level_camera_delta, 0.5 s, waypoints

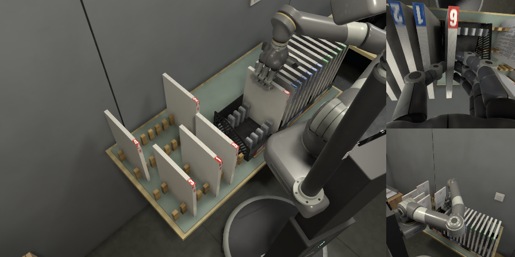R 294 947 911, -6 100 -5, -74 -7 -67, 10, tips 0 -19 175, 30 15 178, 0 15 178, -30 15 178. Base. Camera 1261, -1 82 58, 100 2 0

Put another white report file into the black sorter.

R500501500500500500510t500495500i500504500m500504500r500504500 B500500500
